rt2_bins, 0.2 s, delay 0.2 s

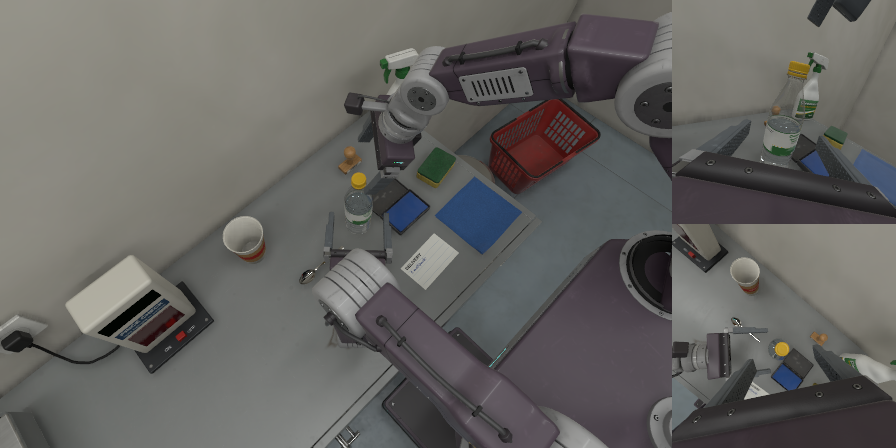R 542 -23 282, 31 10 -95, 78 -60 19, 96. L 530 14 109, 69 -70 -20, -71 -70 0, 110. Camera 241 301 942, 34 -26 -90, -68 -73 -4

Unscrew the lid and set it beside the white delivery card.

0 132 130 119 125 145 108 79 137 118 125 129 129 129 46
